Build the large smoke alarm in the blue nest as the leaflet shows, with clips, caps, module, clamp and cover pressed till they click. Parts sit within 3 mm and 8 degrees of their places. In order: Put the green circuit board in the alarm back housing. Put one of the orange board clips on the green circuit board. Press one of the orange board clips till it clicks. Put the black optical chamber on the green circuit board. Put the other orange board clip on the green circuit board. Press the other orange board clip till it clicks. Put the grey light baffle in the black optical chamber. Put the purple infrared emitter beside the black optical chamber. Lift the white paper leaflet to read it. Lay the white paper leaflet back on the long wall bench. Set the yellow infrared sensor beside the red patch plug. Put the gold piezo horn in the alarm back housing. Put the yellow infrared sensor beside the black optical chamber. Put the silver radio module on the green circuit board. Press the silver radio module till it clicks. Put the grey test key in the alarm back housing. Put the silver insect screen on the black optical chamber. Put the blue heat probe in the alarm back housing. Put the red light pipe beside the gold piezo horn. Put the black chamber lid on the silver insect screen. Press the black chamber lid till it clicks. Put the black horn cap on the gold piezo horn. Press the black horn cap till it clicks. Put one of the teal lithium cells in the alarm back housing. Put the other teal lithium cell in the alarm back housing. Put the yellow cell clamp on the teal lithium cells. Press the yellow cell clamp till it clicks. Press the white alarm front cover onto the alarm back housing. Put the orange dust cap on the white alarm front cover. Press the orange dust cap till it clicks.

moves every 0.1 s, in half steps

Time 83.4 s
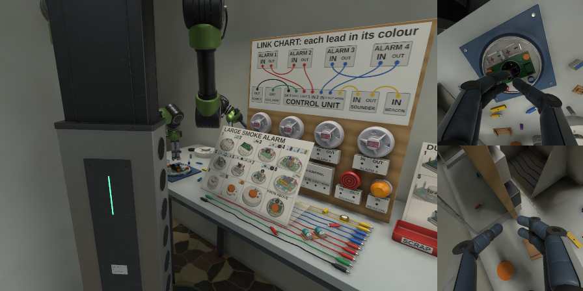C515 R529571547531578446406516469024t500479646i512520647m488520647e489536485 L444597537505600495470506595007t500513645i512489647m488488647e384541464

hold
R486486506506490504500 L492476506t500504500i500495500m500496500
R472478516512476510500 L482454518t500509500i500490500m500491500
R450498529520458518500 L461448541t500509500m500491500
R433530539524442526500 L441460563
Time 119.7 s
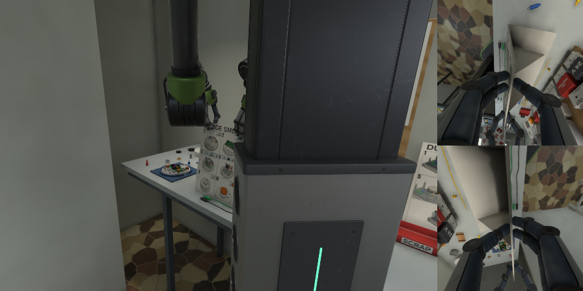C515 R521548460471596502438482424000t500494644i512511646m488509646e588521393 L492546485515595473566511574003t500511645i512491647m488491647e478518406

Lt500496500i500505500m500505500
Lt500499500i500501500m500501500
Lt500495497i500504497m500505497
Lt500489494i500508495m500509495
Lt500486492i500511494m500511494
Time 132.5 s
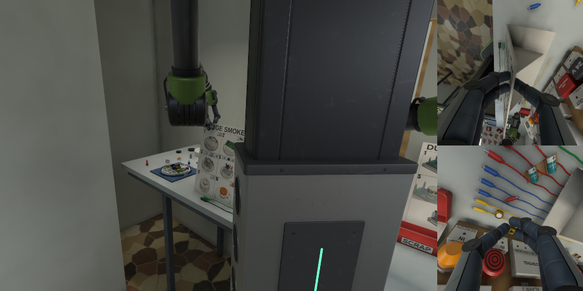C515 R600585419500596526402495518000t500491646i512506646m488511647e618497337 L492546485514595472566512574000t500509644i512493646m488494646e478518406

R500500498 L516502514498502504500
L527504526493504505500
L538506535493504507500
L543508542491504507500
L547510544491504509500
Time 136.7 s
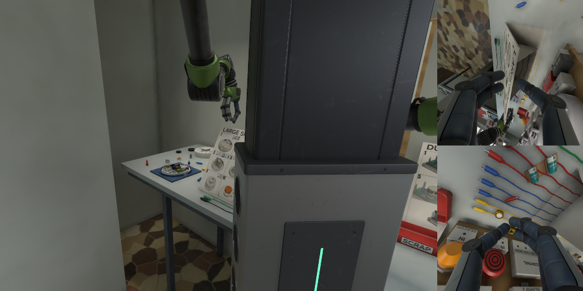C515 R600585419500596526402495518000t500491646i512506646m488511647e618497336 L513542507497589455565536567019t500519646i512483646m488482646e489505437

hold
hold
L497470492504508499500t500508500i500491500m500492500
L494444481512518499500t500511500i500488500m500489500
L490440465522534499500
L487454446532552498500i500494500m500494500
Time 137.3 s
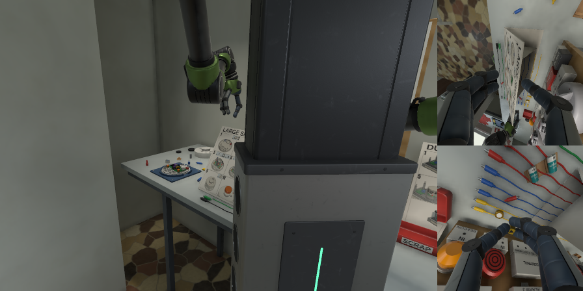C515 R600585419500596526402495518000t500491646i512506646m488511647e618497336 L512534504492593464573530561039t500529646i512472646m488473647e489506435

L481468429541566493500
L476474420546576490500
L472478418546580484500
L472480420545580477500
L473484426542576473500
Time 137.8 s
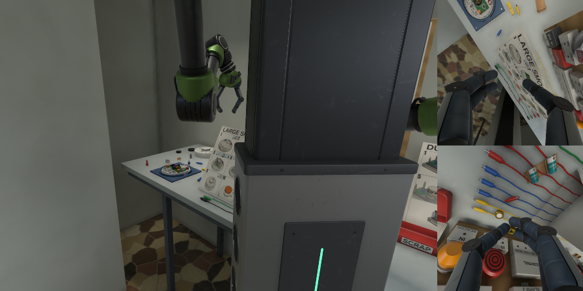C515 R600585419500596526402495518000t500491646i512506646m488511647e618497336 L507529488494600504599505516041t500530646i512471646m488471647e484517413

L476494433536566470500
L480522449525552477500
L488548468514536486500
L494546483
L499528494500508498500
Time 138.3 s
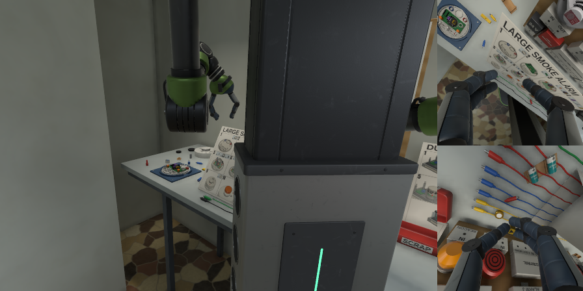C515 R600585419500596526402495518000t500491646i512506646m488511647e618497336 L504535480511598519598492484041t500530646i512471646m488471647e480520396

hold
hold
hold
B500500499
B496496492
B490490478
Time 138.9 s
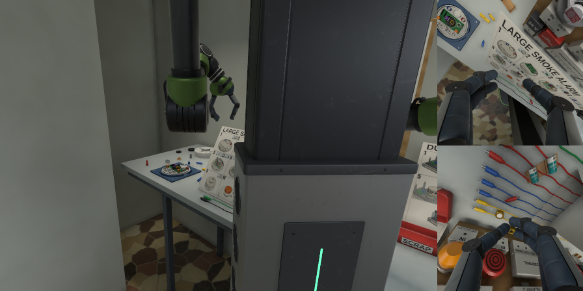C515 R600585418501597526402496519000t500491646i512506646m488511647e618497335 L505535480511598518598492483041t500530646i512471646m488471647e481520395

B483484463
B477478450
B472473439
L506496492 B469471432
L502498496500500500500 B467470429
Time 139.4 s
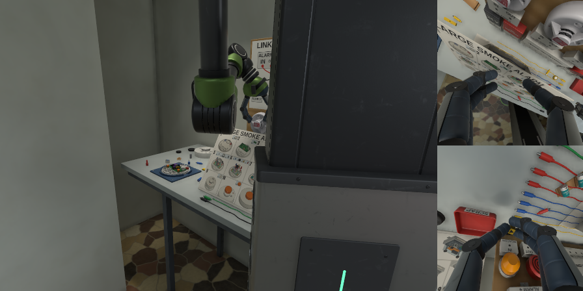C515 R622585392506597526408495538000t500491646i512506646m488511647e623497307 L541535471514598516593492464041t500530646i512471646m488471647e499520393

B467471430
R494498501500500500500 B470473435
B474477444
B480481455
B486486469
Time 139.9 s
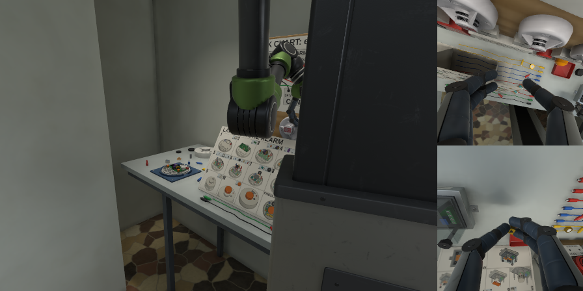C515 R638585357511596524418495558000t500491646i512506646m488511647e621497275 L577535452517598512583492444041t500530646i512471646m488471647e519520386

B493493484
hold
hold
hold
hold
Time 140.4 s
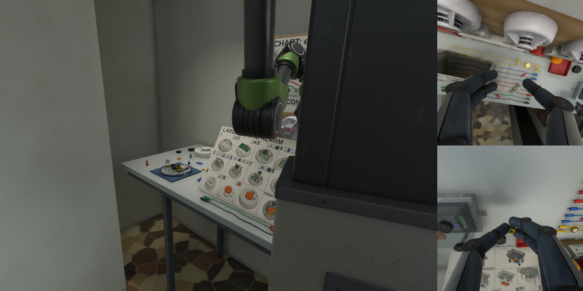C515 R639585353512597523420495560000t500491646i512506646m488511647e620497271 L581535450518598511581492442041t500530646i512471646m488471647e522520385

hold
hold
hold
hold
hold
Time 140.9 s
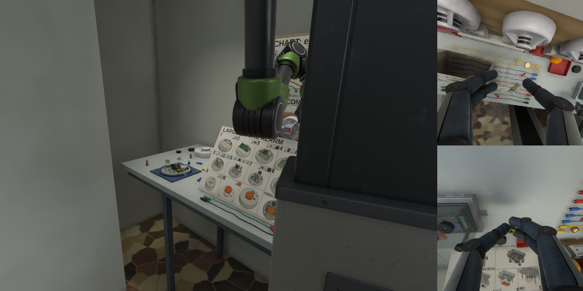C515 R640585352512596524420495560000t500491646i512506646m488511647e619497270 L581535449518598512581492442041t500530646i512471646m488471647e522520385

L503502471504514494500
L508504438509530488500
L515512404515544482500
L521522385522554478500
L526540374528566477500
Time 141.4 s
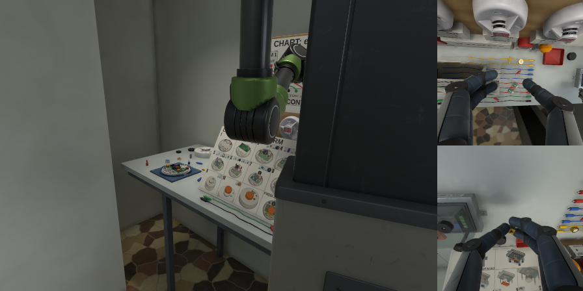C515 R639585353512597523420495560000t500491646i512506646m488511647e619497271 L584537436529595514565491425041t500530646i512471646m488471647e516521374

L527556378534576482500
L526572400536582494500
R498494501 L526582428535584505500
R499470504 L526590453538584512500
R493448511500496500500 L526592472539584514500
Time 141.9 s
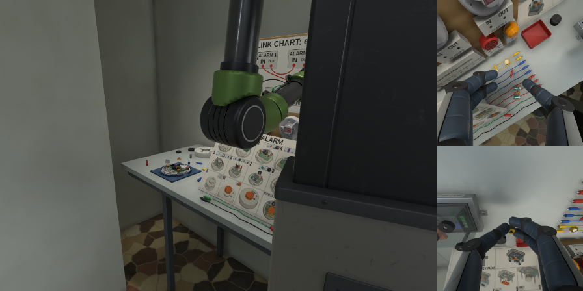C515 R639583353512596524420495560000t500491646i512506646m488511647e620497270 L591553416542589517510514401041t500530646i512471646m488471647e506519364

R475462538497482499500 L523590486541584513500
R454498567495466498500 L521586493543582513500
R437540592494454496500 L519578500541584515500
R428566603494448496500 L519570506539584516500
R424578609494446496500 L517560511536586519500
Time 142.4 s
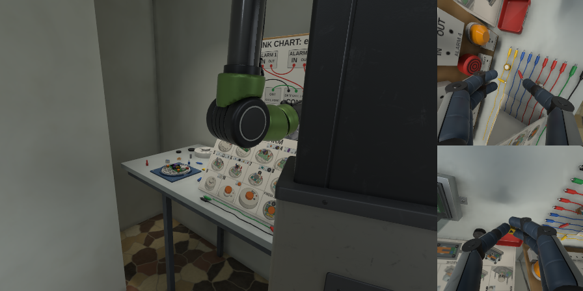C515 R630585367508597523408499539000t500491646i512506646m488511647e637505284 L596571414543588518448540424041t500530646i512471646m488471647e509520370

R424580609494446496500 L515554512533586520500
R429582595494452496500 L515548514531586521500
R444584575497462497500 L515544514529586522500
R463582547499476498500 L518542515523586530500
R481578524500486500500 L520538516515584537500
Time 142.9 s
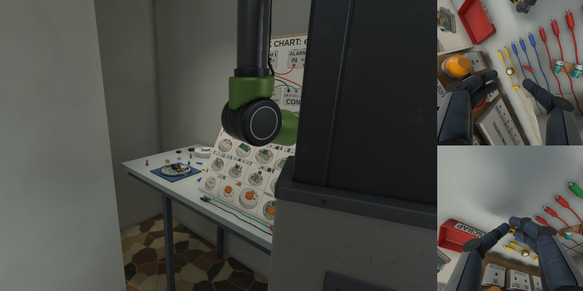C515 R616603386504598521400503506000t500491646i512506646m488511647e634516305 L599583417537592511409539483041t500530646i512471646m488471647e517521376

R494564506 L522538522509580545500
R498550501 L523538524503578550500
R499528498 L524538526499578547500
L524538527499580540500
R499502498 L523538528500586525500
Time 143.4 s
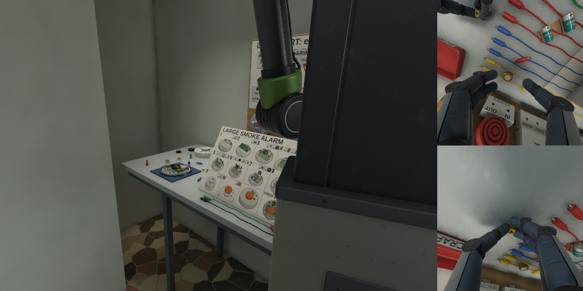C515 R615613387503598522400502504000t500491646i512506646m488511647e631517310 L604592423507600499410507542041t500530646i512471646m488471647e538518384

L521540529502590512500
L518540528501590502500
L518542528501588497500
L515542524501578496500
L512542521501562496500
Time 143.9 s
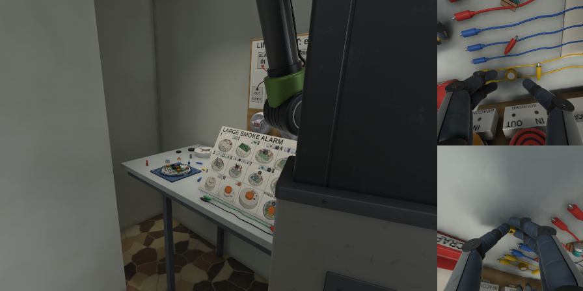C515 R615613387503598522400502504000t500491645i512506646m488511647e631517310 L608601429500600497455503589041t500530646i512471646m488471647e541517385

L507528513499538496500
hold
L500502500501506497500
L499500498
hold
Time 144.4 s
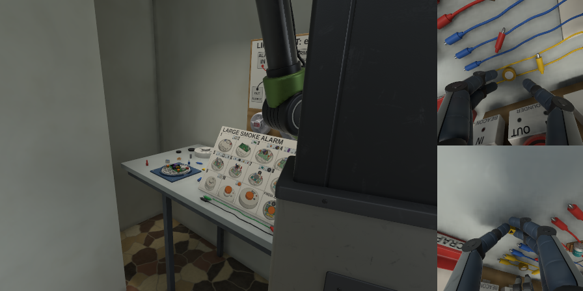C515 R615613387503598522400502504000t500491645i512506646m488511647e631517310 L610605431501600497471503596041t500530646i512471646m488471647e540517385

Rm500497499
Rt500501500m500499500
Rt500499500i500501500m500501500
Rt500498500i500503500m500502500
Rt500496500i500504500m500504500
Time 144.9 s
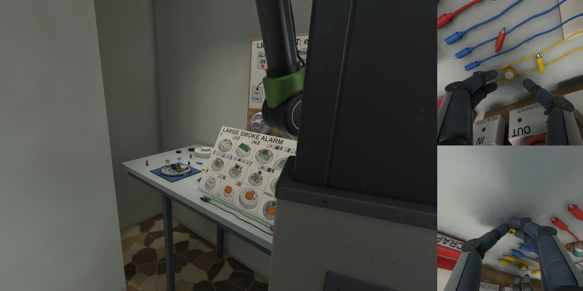C515 R615613387503598522400502504002t500490646i512507645m488513647e631517310 L610605431501600497471503596041t500530646i512471646m488471647e540518385

Rt500495500i500506501m500505500
Rt500494500i500508501
Rt500496500i500509502m500501500
Ri500509502
Ri500508502
R497498499i500508502
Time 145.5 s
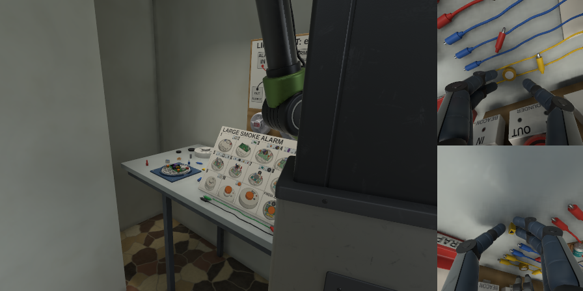C515 R615613387503598522400502504014t500484646i512514646m488516647e631517310 L610605431501600497471503596041t500530646i512471646m488471647e540517385

R497490499m500499500
R497476499i500506502
R497458499i500501501
R498448501i500496500
R497460499i500495499
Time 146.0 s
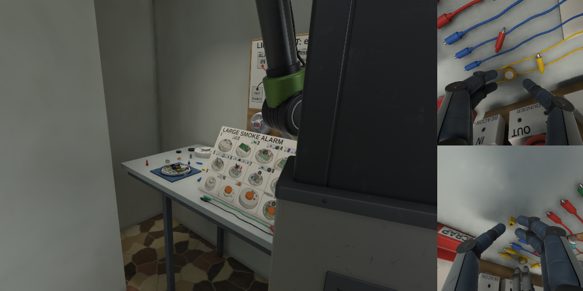C515 R615607387503598522400502504016t500484646i512519648m488515647e633516307 L610605431501600497471503596041t500530646i512471646m488471647e540518385

R499478498
hold
hold
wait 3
R496500501
hold
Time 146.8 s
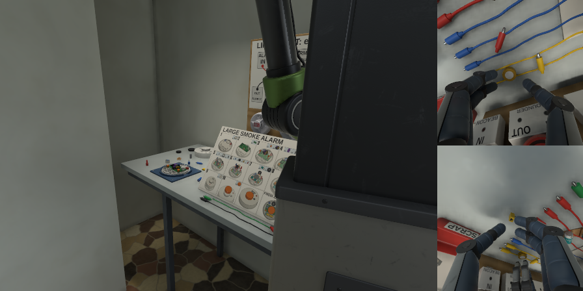C515 R615605387503598522400502504014t500484646i512515647m488515647e633516306 L610605431501600497471503596041t500530646i512471646m488471647e540518385

hold
hold
L499510498t500497500i500503500m500503500
L501522497t500496499
L503532497t500497500
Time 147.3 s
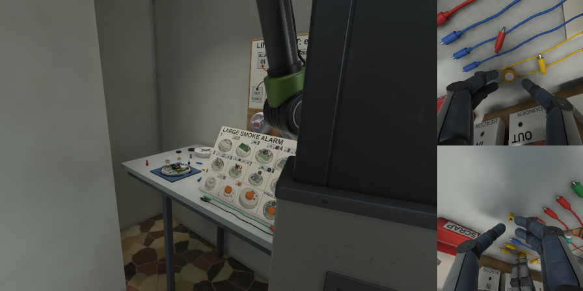C515 R615605387503598522400502504014t500484646i512515647m488515647e633516307 L610608431501600497471503596036t500527645i512473646m488474647e541517385

L502534499t500494498i500504499m500504499
L500532500t500500501i500501500m500501500
L497526499t500501500
L499514498
L499506498m500499500
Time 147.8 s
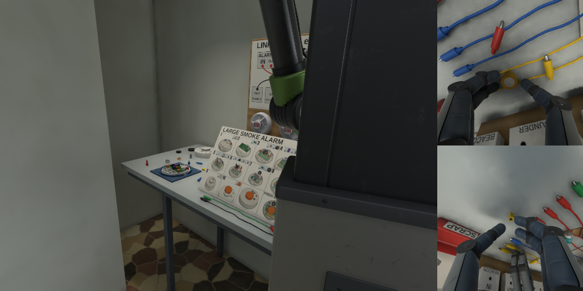C515 R615605387503598522400502504014t500484646i512515647m488515647e633516307 L610613431501600497471503596034t500527645i512475646m488475646e545516387

hold
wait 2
Lt500496500i500504500m500504500
L497500499
Lt500496500i500504500m500504500
Lt500496500i500504500m500504500
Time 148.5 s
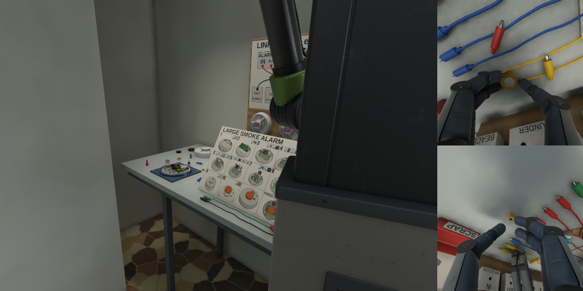C515 R615605387503598522400502504014t500484646i512515647m488515647e633516307 L610614431501600497471503596028t500523645i512478646m488478646e545516387

Lt500496500i500504500m500504500
Lt500496500i500504500m500504500
Lt500499500i500501500m500501500
Lt500497499i500502499m500501499
L497498499
L497494499t500495499i500504499m500503499
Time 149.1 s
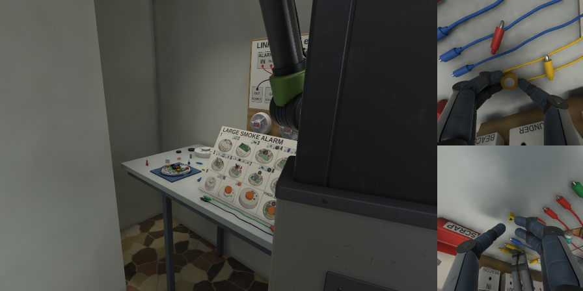C515 R615605387503598522400502504014t500484646i512515647m488515647e633516307 L610614431501600497471503596024t500521645i512480646m488480646e545516387

L497484499
L497474499
L499464498
L499456498
L499462498
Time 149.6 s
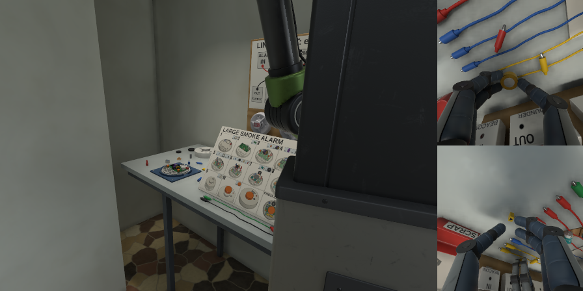C515 R615605387503598522400502504014t500484646i512515647m488515647e633516307 L610607431501600497471503596023t500520645i512480647m488481646e541517385

L497476499
L500490500498500501500
hold
L500498500
L497498499
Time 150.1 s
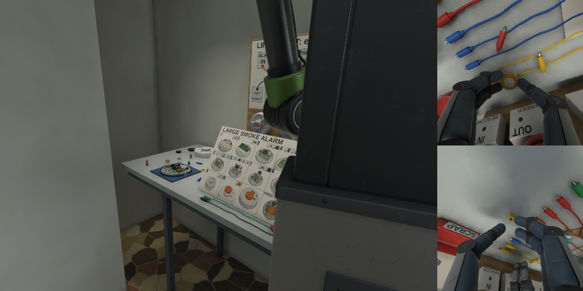C515 R615605387503598522400502504014t500484646i512515647m488515647e633516307 L610605431501600496471504596023t500520645i512480647m488481646e541517385

hold
hold
Rt500495500i500505500m500505500 L487476500501500497500
L473450503
Ri500504500 L462426507
R497498499500504500500 L456412509
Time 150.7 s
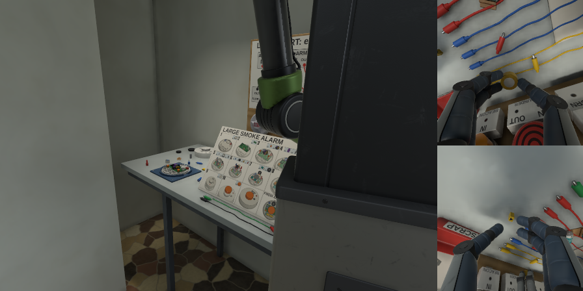C515 R615605387503598522400502504023t500480646i512520647m488519647e633516307 L607598432502600497471504596023t500520645i512480647m488481646e535519383

R497488499498518501500 L458404513
R498480501496536501500 L461400516
R498480501494558502500 L470408517
R498486501493574505500 L476422517499500503500
R496494501494586506500 L485450512
